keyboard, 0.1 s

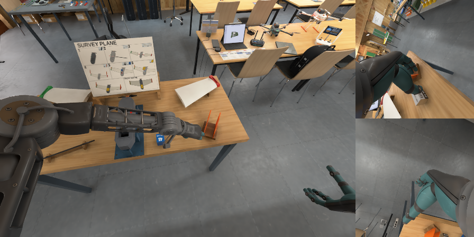R 527 531 94, 11 50 86, -7 86 -50, 96, tips 15 -12 123, 21 106 124, 4 106 125, -13 107 122. L 71 607 318, 4 93 37, -99 0 11, 46, tips 15 -16 125, 24 -77 126, 6 -76 125, -10 -41 66. Base. Head 8 55. Camera 720, 0 82 57, 100 0 0

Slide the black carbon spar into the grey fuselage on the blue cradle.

L> a14 r5 w3 q4 x14 thumb 0 -3 0 middle 0 -1 0
